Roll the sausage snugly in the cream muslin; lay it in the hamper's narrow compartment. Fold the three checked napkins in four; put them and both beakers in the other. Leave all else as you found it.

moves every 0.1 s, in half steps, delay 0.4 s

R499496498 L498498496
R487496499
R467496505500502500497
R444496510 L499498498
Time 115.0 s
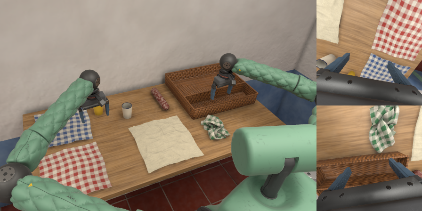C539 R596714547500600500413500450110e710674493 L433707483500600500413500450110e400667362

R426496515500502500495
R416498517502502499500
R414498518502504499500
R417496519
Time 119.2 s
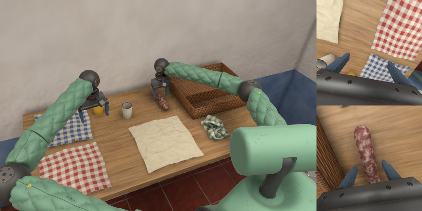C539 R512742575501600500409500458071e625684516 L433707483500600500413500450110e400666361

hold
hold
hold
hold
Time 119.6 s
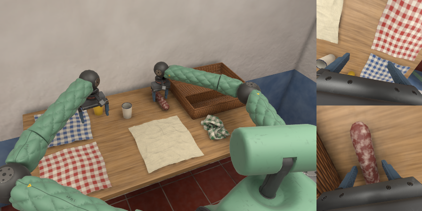C539 R512746575500600500409500458068e625686516 L433707483500600500413500450110e400666361

R501496497500500500497
hold
R502496499500500500497
hold
R504498498500500500497
hold
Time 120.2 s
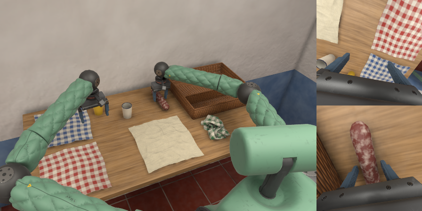C539 R511746575500600500409500458065e625686516 L433707483500600500413500450110e400666361

R502498499500500500497
R502496499
R501496497500500500497
hold
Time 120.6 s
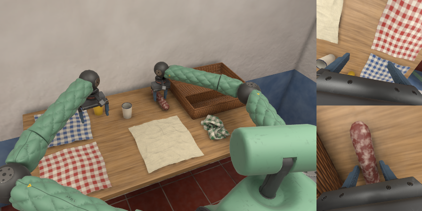C539 R512746575500600500409500458059e625686516 L433707483500600500413500450110e400666361

R502496499500500500497
hold
R502498499500500500497
hold
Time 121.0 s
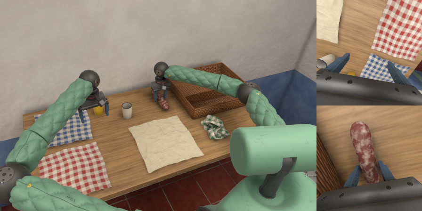C539 R511746575500600500409500458053e625686516 L433707483500600500413500450110e400666361

R504498498501500502497
hold
hold
hold
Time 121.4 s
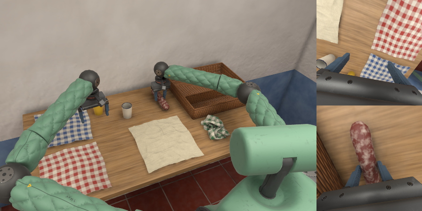C539 R511746575501600500409501458047e624685516 L433707483500600500413500450110e400666361

R500476494500502500500e476492499
R500454489500506500500
R501440480500510500500
R501446471500516500500
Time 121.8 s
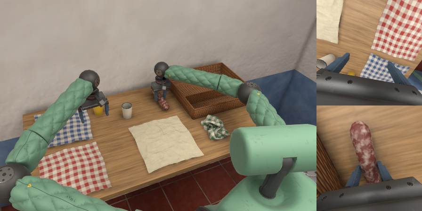C539 R512746575500600500409500458046e625686516 L433707483500600500413500450110e400666361

R498458464500524500500
R497474456500532500500
R500484448500534500500
R502484441500534500500
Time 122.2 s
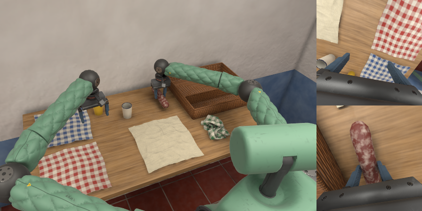C539 R511738572500600500407500463046e627680516 L433707483500600500413500450110e400666361

R501484435500534500500
R501486428498532501500
R502488426498532501500
R503490423500534500500
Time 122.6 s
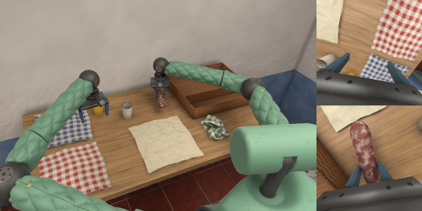C539 R510733562500600501401500486046e630679517 L433707483500600500413500450110e400666361

R504492425500534500500
R506494424500534500500
R508494425498534501500e503504501 Le505506517
R511496426498534501500
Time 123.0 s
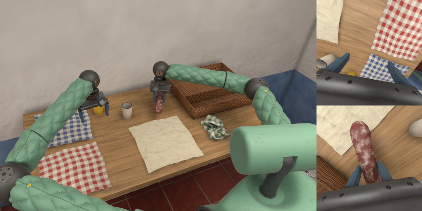C539 R510731547500600500401500511046e634679517 L433707483500600500413500450110e400666361

R515496427500534500500
R515498425500532500500
R515500420500532500500
R518502417498534501500
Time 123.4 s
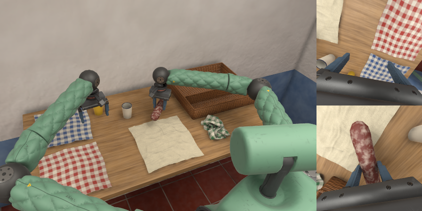C539 R511731531500600500407500536046e638679517 L433707483500600500413500450110e400666361

R519502421498534501500
R521504420500534500500
R520506423500532500500e500506500
R520510427500532500500
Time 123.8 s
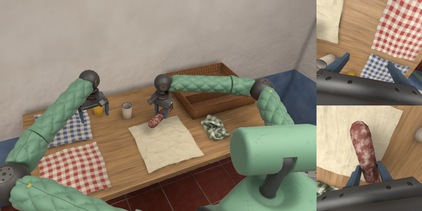C539 R514731515500600501419500558046e641680516 L433707483500600500413500450110e400666361

R519512431498534501500
R520512438498534501500
R518514449499528498500
R516516461499522498500
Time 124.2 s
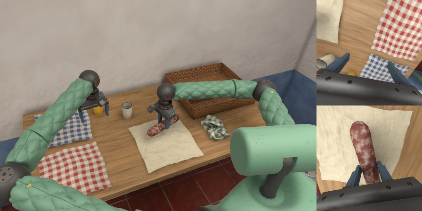C539 R517733498500600501436500577046e642681516 L433707483500600500413500450110e400666361

R512522476500514500500
R507524486500506500500
R506514493
R503502497
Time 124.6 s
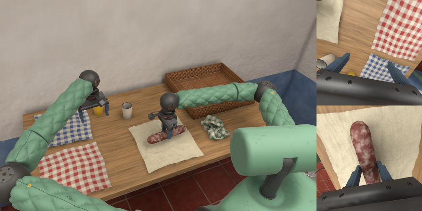C539 R521737486501600500455500589046e643684516 L433707483500600500413500450110e400666361

hold
hold
R502500499
R502506499
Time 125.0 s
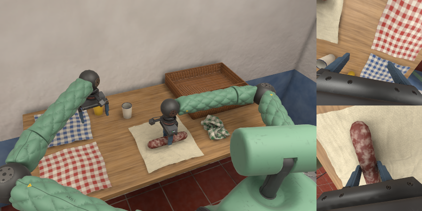C539 R522742483501600500459500591046e643686516 L433707483500600500413500450110e400666361

R502510499
R501510497
R501504497
hold
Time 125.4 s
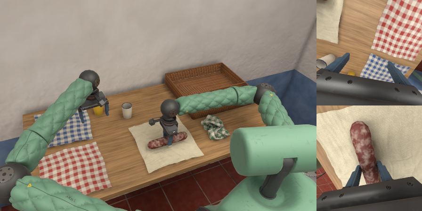C539 R522743483501600500459500591046e643687516 L433707483500600500413500450110e400666361

R502496499
hold
R502498499501502502518
hold
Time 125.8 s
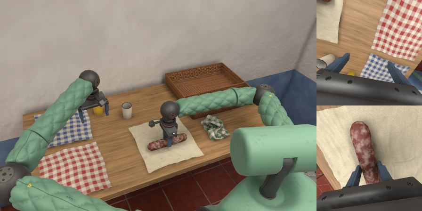C539 R522745483501600500459500591046e643688516 L433707483500600500413500450110e400666361

R502496499500500500500
hold
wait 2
R504472498500498500500 L513500490500500500496
R504446498500496500500 L526504479500502500489
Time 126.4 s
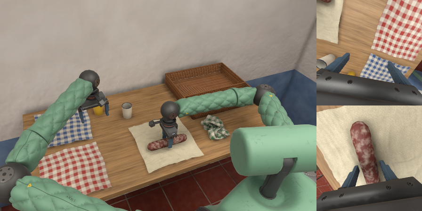C539 R522745483500600500459500591064e643688516 L433707483500600500413500450110e400666361

R506432498500494500500e496470502 L538506467
R507440495500490500497e501470502 L546510464500502500483
R511460495500480500500 L551514462500504500500
R516482496500470500500 L552516464500504500494
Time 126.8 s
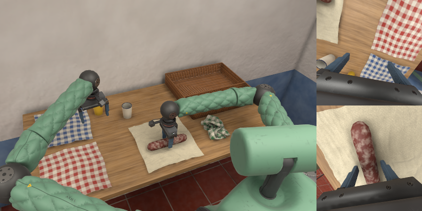C539 R522741483500600500458500591064e643685516 L434708482500600500413500450110e399667360

R523496493500468500500 L553514465
R529496490500468500497 L554512467500502500495
R535496490500466500500 L555512466
R536494487500466500497 L554512467500502500495
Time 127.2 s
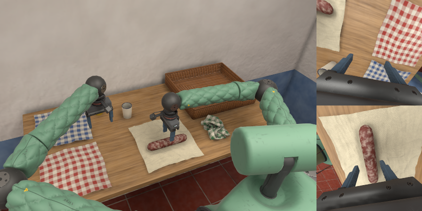C539 R523731482500600500448500586061e645680516 L443711474500600500412500452086e398668356

R538496487500468500500 L554512469
R540496486500466500500 L559512469499502498495
R541496485498466501500 L559512469e502508510
R541496485498468501497 L560512471500502500495e503502514
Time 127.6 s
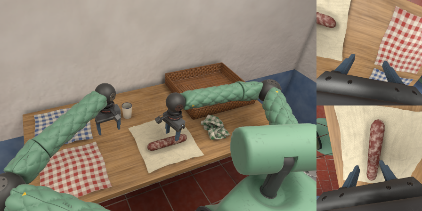C539 R529731480500600500429500570055e650680516 L454714467500600500411500453076e397670354

R537496485500468500500 L558510474500502500500
R535496486500468500497e524496495 L560512473500502500496
R531498485499466498500 L558514474500502500500
R526498485500468500500 L557514476500502500495
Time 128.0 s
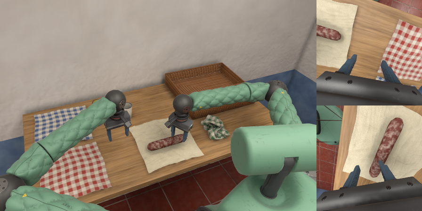C539 R537731477500600500414500550052e658681514 L466717460500600500411500454066e397671355

R524500484500468500500 L556514479499502498500
R522502485500466500497 L558516478499502498495
R521504487500468500500 L556518479500502500500e508508529
R522506485500468500500 L555520482500502500496e513506536
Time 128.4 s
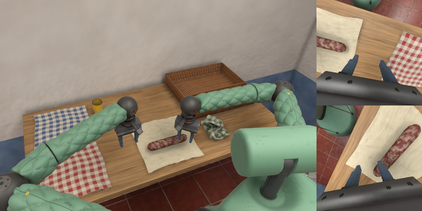C539 R544730474500600500404500528049e664680513 L478721455500600501410500456057e398672358

R520510485500468500500 L553520482500502500500
R519512483500466500497 L553524482500502500496
R517512484500466500500 L552528485
R517514484500468500500 L549534488499502498497
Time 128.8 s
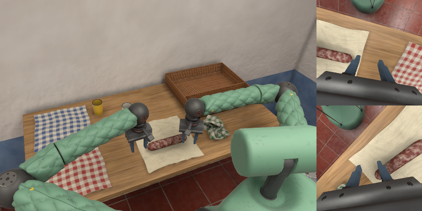C539 R549731471500600500400500504046e668681512 L490725450500600500410500457048e400673364

R516514487500470500500 L546534490
R513512488500472500497 L540530492500502500500
R508510488500478500500 L532524493
R504506490502486499500e496498502 L522518495
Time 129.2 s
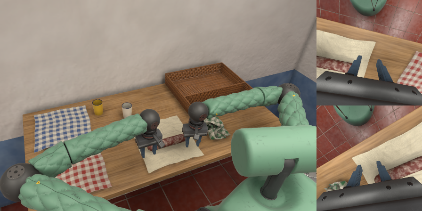C539 R553735468500600500402500479043e671683511 L502731447500600500409500458041e403677371

R502502495502492499500e494498500 L512508497
hold
R501498497
hold
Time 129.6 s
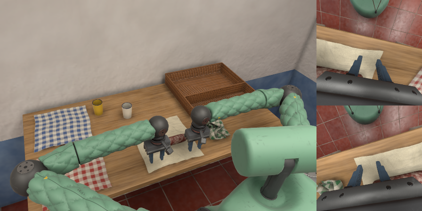C539 R555738466500600500408500461040e672684511 L509738446500600500409500459041e405680377

hold
hold
R498496496 L500496496
R497496497 L500494496
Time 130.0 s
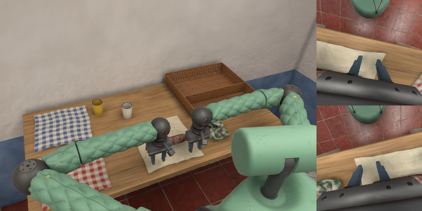C539 R555738466500600500409500459040e672684511 L510739446500600500409500459041e405680378

hold
hold
L499498498
hold
R498502496 L499502498
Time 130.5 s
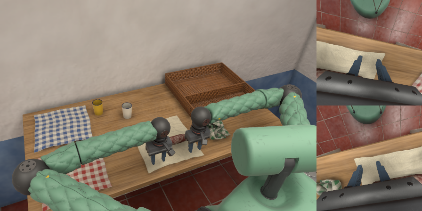C539 R555738466500600500409500459040e672684511 L510738446500600500409500459041e405680377

R499508498 L501508497
R501516497 L499516498
R502522499 L499522498
R499526498 L499526498
R499524498 L501524497
R499518498 L499520498
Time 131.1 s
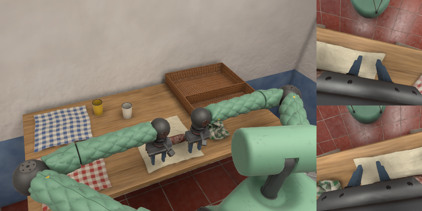C539 R555740466500600500409500459040e672685511 L510740446500600500409500459041e405681377

R500514500 L499514498
R499508498 L499508498
hold
hold
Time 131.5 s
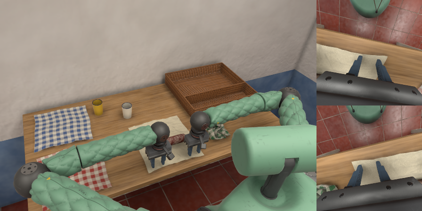C539 R555746466500600500409500459040e672688511 L510746446500600500409500459041e405685377

R501496497
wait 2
R499500498 L501500497
R499504498 L501502497
L501502497
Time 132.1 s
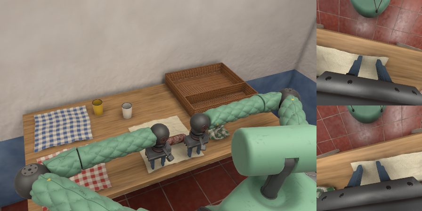C539 R555747466500600500409500459040e672689511 L510747446500600500409500459041e405685377

hold
hold
hold
R501498497 L499500498
R499500498
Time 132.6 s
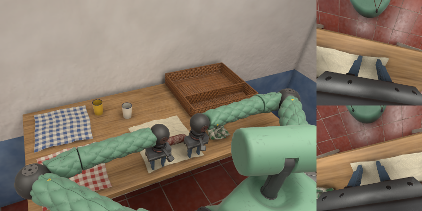C539 R555748466500600500409500459040e672689511 L510748446500600500409500459041e405686377

R499500498 L499500498
hold
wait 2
R501500497 L502500499
R501502497 L502502499
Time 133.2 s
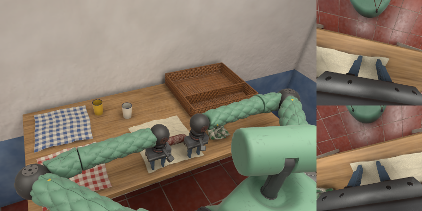C539 R555748466500600500409500459040e672690510 L510748446500600500409500459041e405686377

R499502498
hold
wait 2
R501500497 L499500498
L499502498
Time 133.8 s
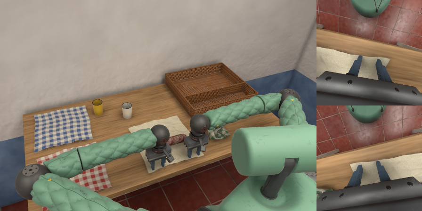C539 R555749466500600500409500459040e672690510 L510749446500600500409500459041e405687377

R499500498
hold
L499498498500500500497
hold
hold
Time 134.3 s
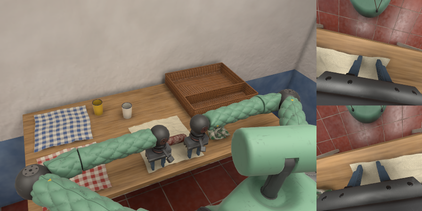C539 R555749466500600500409500459040e672690510 L510749446500600500409500459041e405687377

L501498497
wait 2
R501500497 L499500498500500500503e501498502
R501502497 L499502498
hold
R499502498 L501502497500500500497
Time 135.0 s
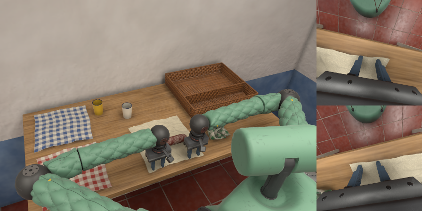C539 R555749466500600500409500459040e672690510 L510749446500600500409500459038e405687377

hold
hold
hold
hold
